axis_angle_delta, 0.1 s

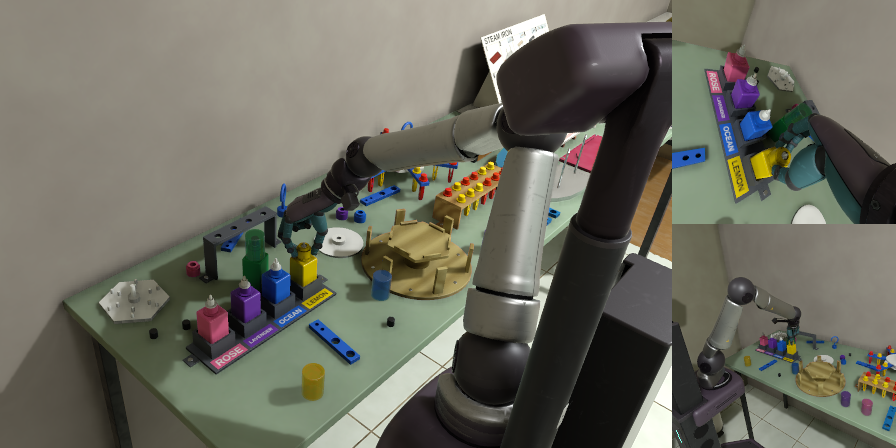R 532 -88 111, -2 0 -100, 75 66 -1, 22, tips 14 27 124, 24 64 126, 6 64 125, -9 40 58, -21 40 53. Base. Camera -188 667 880, 53 -63 -56, -74 -67 5

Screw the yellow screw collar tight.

position: 0.0 -0.1 -0.1; rotation: -0.01 -0.01 -1.00 27.5; gripper: 0.7; thumb: 0.3 1.8 -0.5; index: -0.2 -1.0 -0.3; middle: 0.0 -0.7 -0.3; ring: 0.0 0.1 -0.1; little: 0.0 0.0 -0.1
